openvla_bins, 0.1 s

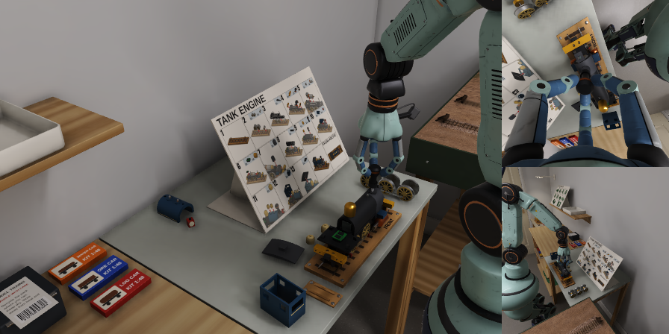R 277 3 1078, 4 85 53, -7 53 -84, 23, tips 0 -20 146, 16 9 146, -17 9 146. Base. Camera 744, -3 -85 -52

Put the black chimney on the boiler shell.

128 129 129 128 128 128 14 128 128 128 128 128 128 128 128 128 128 128 128
